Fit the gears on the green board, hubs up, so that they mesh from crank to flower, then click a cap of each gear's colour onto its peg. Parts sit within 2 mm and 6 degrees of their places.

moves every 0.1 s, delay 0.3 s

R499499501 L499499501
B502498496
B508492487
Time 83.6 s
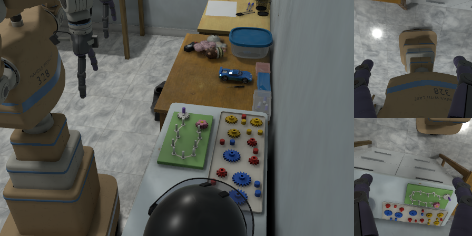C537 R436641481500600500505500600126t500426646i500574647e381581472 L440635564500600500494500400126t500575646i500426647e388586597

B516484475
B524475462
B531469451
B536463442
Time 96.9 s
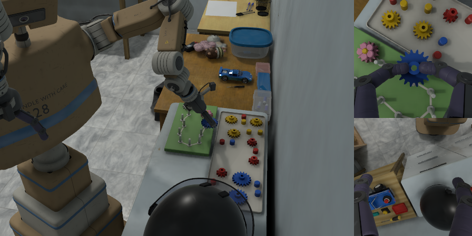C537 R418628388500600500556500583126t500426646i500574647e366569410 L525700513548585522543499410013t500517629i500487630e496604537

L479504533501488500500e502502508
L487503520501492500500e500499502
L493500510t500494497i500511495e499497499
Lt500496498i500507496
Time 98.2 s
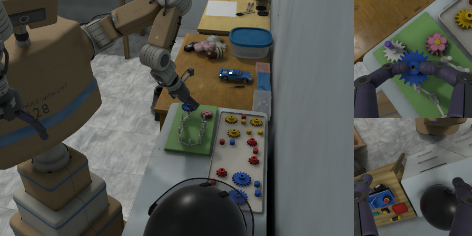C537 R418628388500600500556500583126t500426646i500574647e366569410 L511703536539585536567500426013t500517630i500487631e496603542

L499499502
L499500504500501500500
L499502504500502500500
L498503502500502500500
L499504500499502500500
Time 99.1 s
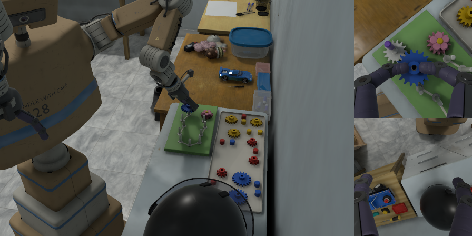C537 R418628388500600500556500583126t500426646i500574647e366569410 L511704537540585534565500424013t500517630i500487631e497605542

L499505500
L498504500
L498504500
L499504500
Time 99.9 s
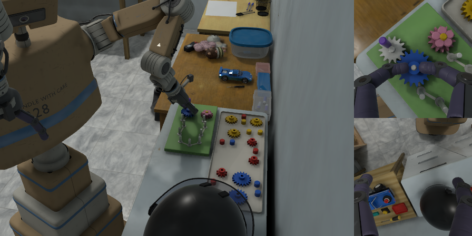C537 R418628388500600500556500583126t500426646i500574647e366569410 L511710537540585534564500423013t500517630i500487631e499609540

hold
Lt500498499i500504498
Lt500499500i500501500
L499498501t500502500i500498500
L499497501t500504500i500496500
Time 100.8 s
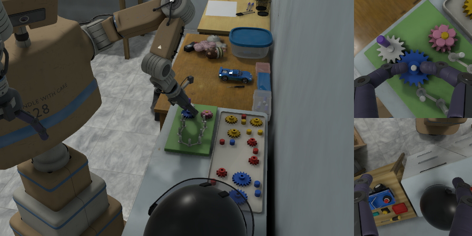C537 R418628388500600500556500583126t500426646i500574647e366569410 L511710537541585534564500423019t500520630i500484631e499610540

L500486494500501500500t500499500
L503486485500503500500
L508491471500505500500
L513495457500508500500
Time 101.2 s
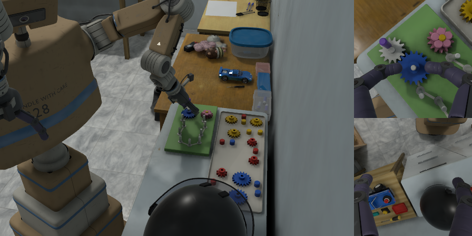C537 R418628388500600500556500583126t500426646i500574647e366569410 L511707536541585534564500423032t500525630i500477630e498606541

L515498449500509500500e494502467
L516499445500510499500e492503464
L517499442500511499500e491505464
L517499441500512500500
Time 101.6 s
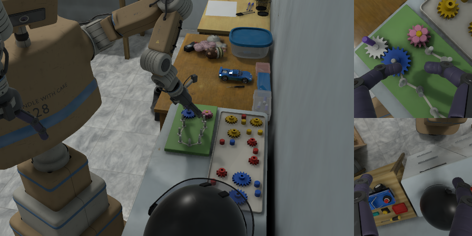C537 R418628388500600500556500583126t500426646i500574647e366569410 L515704522543585530557500418031t500524630i500476631e496605532

L517500442499511500500
L517502443499511499500
L518506442499512499500
L517509444499512499500
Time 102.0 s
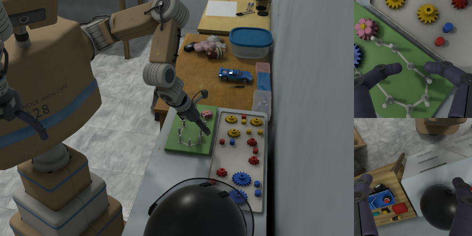C537 R418628388500600500556500583126t500426646i500574647e366569410 L523704498547585524544501410031t500524630i500476631e492608517

L517510447499511499500e488530468
L515510452499510499500e488532472
L510507466499507499500e491529480
L507504479499504499500e492520486
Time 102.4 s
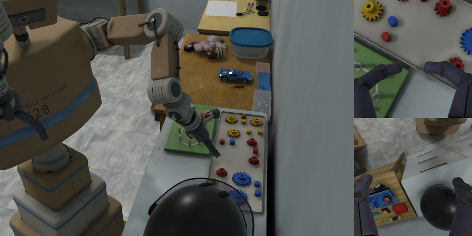C537 R417628388500600500556500583126t500426646i500574647e366569410 L530707476550585517531501405031t500524630i500476631e488615506

L504501492499502499500
hold
hold
hold
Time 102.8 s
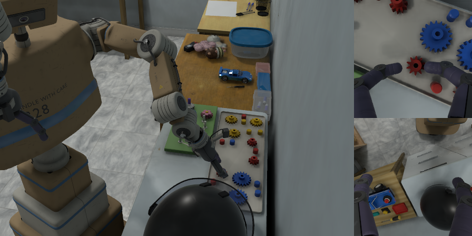C537 R417628387500600500556500583126t500426646i500574647e366569409 L535711460551585512521501402031t500524630i500476631e483626496

hold
hold
L499499502
L500499503
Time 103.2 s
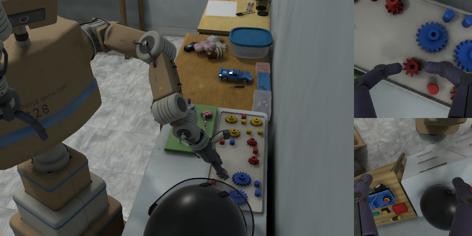C537 R417628387500600500556500583126t500426646i500574647e366569409 L535711459552585511521500402031t500524630i500476631e483626497

hold
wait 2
L498503503500499500500t500495500i500505500
L498507504500498500500
L499507503500498500500i500505500
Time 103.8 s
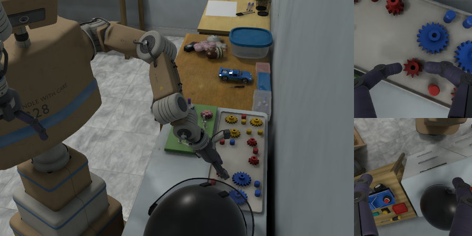C537 R417628387500600500556500583126t500426646i500574647e366569409 L535711460552585511521500402031t500524630i500476631e483625497

L499504502500498500500t500498500i500505500
L499502502t500498500i500505500e500510499
L499502502t500497500i500505500
Lt500497500i500505500
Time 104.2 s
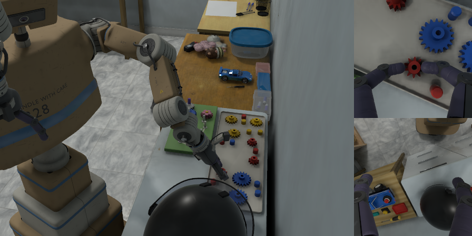C537 R417628387500600500556500583126t500426646i500574647e366569409 L535714460552585512523500403021t500519630i500482631e483628496

Lt500501500i500502500
Lt500499499i500504498
Lt500495497i500508495
L500500501t500492496i500511494
Lt500494497i500508496
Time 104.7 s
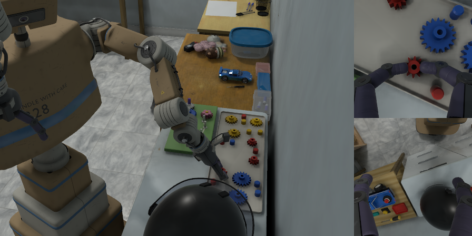C537 R417628387500600500556500583126t500426646i500574647e366569409 L535714461551585513524500403015t500518630i500487630e484630496

L499499502t500494497i500509495
L498497503t500493497i500510495
L496491508500498500500t500492497i500511495
L493484514500496500500t500494498i500508497
L488476527500493500500t500497498i500505498
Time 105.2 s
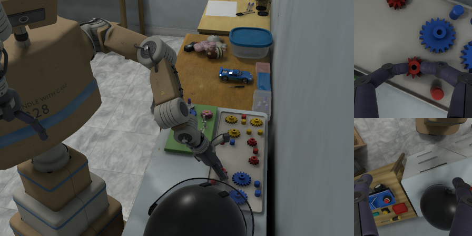C537 R417628387500600500556500583126t500426646i500574647e366569409 L535714461551585513524500403014t500518629i500487630e484629497

L483471539500489500500t500496498i500506498e510467523
L479471548500486500500t500496498i500507497e504460522
L478478552501485500500t500495498i500508496e499462520
L477485554501484501500t500494497i500509495e499469519
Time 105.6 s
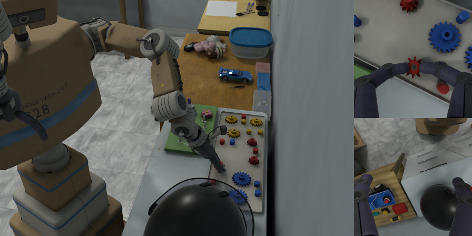C537 R417628387500600500556500583126t500426646i500574647e366569410 L531707468551585516531500405013t500517630i500487630e488619504

L476493554501483501500i500510495e503479520
L476497554501483501500t500493496i500512493e503483520
L476500553501484501500e503487519
L476502553501484501500t500492497e506492521
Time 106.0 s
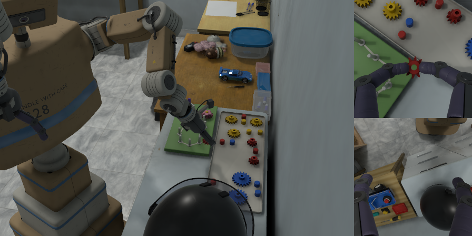C537 R417628388500600500557500583126t500426646i500574647e366569410 L522699489547585526550499413013t500516629i500487630e488606513

L476503553500484501500i500513493e509497523
L478504549500485500500e509500522
L480505545501486500500
L485504532501490501500
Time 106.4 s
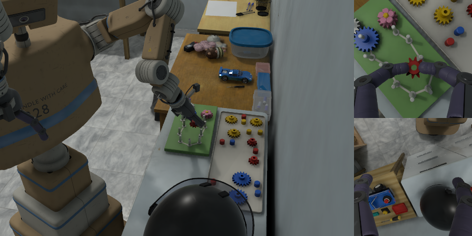C537 R417628388500600500556500583126t500426646i500574647e366569409 L512700511539585535567499426012t500516629i500487630e491601523

L489502521501493501500
L494500510t500494497i500511494
Lt500497498i500508496
L499499501t500497499i500507497
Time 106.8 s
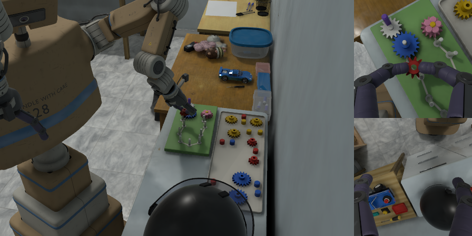C537 R418628388500600500556500583126t500426646i500574647e366569410 L505702527533585541579500438012t500516630i500487631e493602530

hold
hold
hold
L499498500
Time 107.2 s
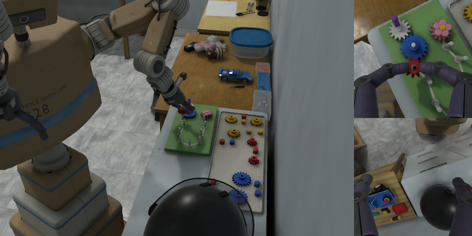C537 R418628388500600500556500583126t500426646i500574647e366569410 L504702529532585543580500440013t500517630i500487631e493602530

L499498499
hold
L499499500
hold
hold
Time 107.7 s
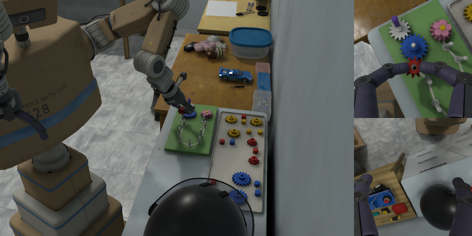C537 R418628388500600500556500583126t500426646i500574647e366569410 L504702528532585543580500440013t500517630i500487631e493602530

L499500500500498500500
L498501500500496500500
L498502500500495500500
L499503500500495500500
L499504500500496500500
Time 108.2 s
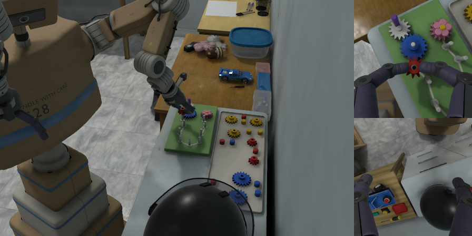C537 R418628388500600500556500583126t500426646i500574647e366569410 L504703528531585543581500442013t500517630i500487631e493602530

L499504500500497500500
L499505500
L499505501
L499504501
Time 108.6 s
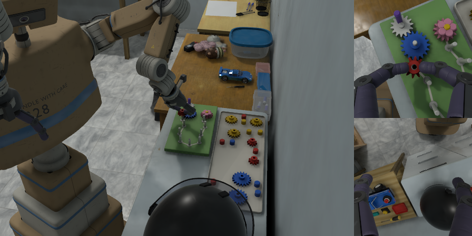C537 R418628388500600500556500583126t500426646i500574647e366569410 L504705528528585545585501447013t500517630i500487631e494605528

L499504500499500499500
L499505500
L499505500
L499505500
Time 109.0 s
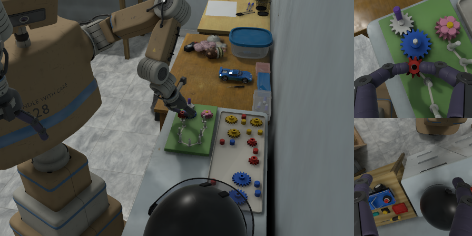C537 R418628388500600500556500583126t500426646i500574647e366569410 L504707528528585545585500448013t500517630i500487631e495606527

L499505500
L499504501
L499503501
hold
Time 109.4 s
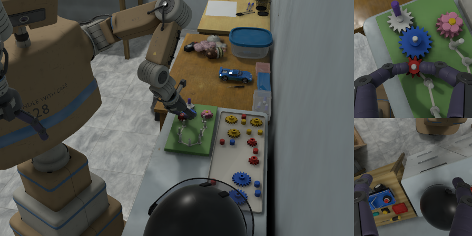C537 R418628388500600500556500583126t500426646i500574647e366569410 L504710528528585545585500448013t500517630i500487631e496609526

L499500500
hold
hold
Lt500498499i500504498
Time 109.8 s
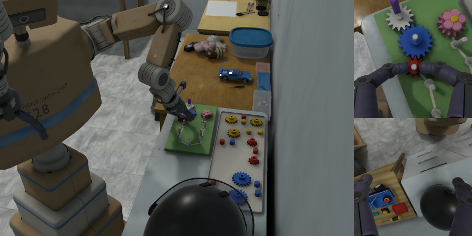C537 R418628388500600500556500583126t500426646i500574647e366569410 L504711528528585545585500448013t500517630i500487631e496610526

L499498501t500499500i500501500
Lt500502500i500499500
Lt500504500i500497500
L499497500t500507501i500492500
L500494500t500508500i500490499
L501489500t500503499i500493499
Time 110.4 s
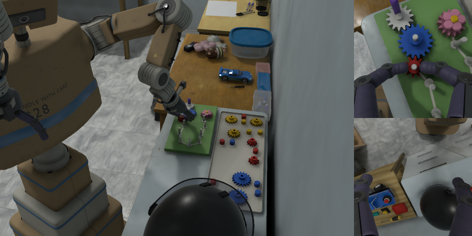C537 R418628388500600500556500583126t500426646i500574647e366569410 L504711528528585545585500448017t500519630i500485631e496610526

L504484499500502500500t500500499
L515482494500507500500i500499500
L528483489500512500500e495487505
L543488484500518500500
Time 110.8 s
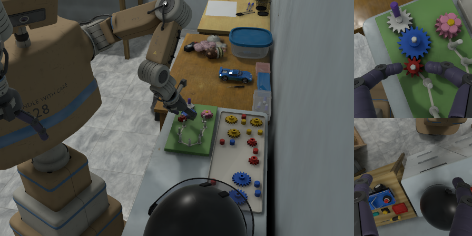C537 R418628388500600500556500583126t500426646i500574647e366569410 L505707528528585545585500447031t500525630i500477630e495607528

L552495481500522500500
L556500479500524500500e508512509
L557504479500524500500e513521512
L556512479500524499500e516530514
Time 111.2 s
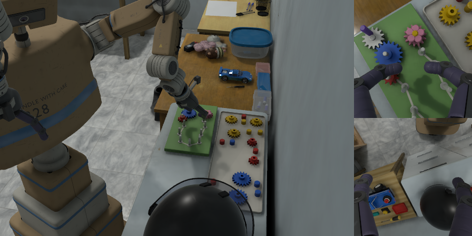C537 R417628388500600500556500583126t500426646i500574647e366569410 L519703522536585538573500431031t500524630i500477630e494603530

L550518482499522499500e516535514
L537518487499516499500e512531511
L523512493499510498500e508524507
L509506497500505498500
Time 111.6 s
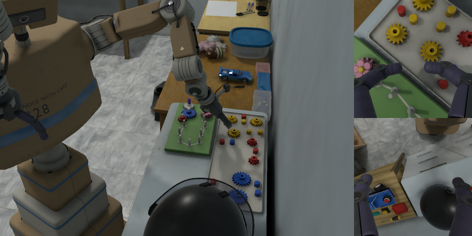C537 R418628388500600500556500583126t500426646i500574647e366569410 L545708512546586523543501410031t500524630i500477630e500614536

L501501499
hold
hold
hold
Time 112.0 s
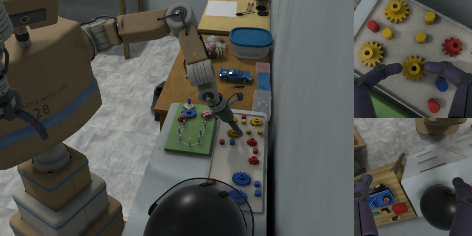C537 R418628388500600500556500583126t500426646i500574647e366569410 L552711510549585519535501406031t500524630i500477630e502620538

hold
L498503501499500500500t500495500i500505500
L497507501499501500500e503510503
L497506501i500505500e503511503
L498504500t500498500i500505500e502510502
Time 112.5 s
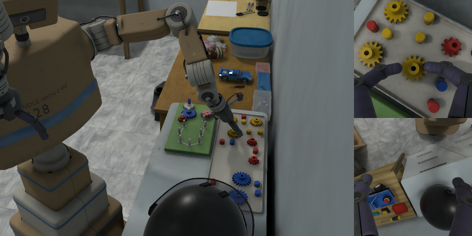C537 R418628388500600500556500583126t500426646i500574647e366569410 L551712510550585518534500406029t500523630i500477630e502620538

L499502500t500498500i500505500e501507500
L500501501t500497500i500505500e500502498
Lt500497500i500505500e500501498
L499501501t500502500i500500501
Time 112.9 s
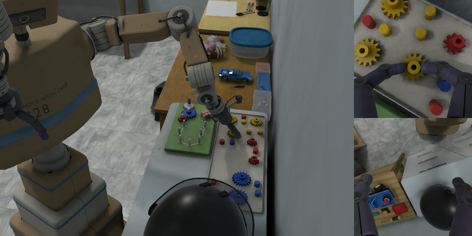C537 R418628388500600500556500583126t500426646i500574647e366569410 L551714510550585517534500406018t500518630i500484630e503624539

Lt500499499i500504498
Lt500496498i500508496
Lt500493497i500510495
hold
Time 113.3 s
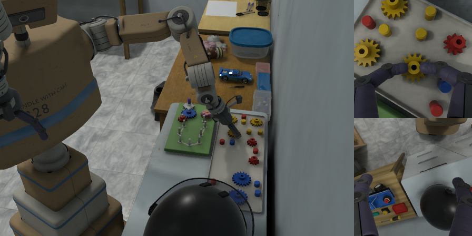C537 R417628388500600500557500583126t500426646i500574647e366569409 L551714510550585517534500406015t500518629i500486630e503624539

L498499500t500493498i500510496
L497496501i500511495
L491487502500497500500
L482476504500493500500t500494497i500510495e496483498
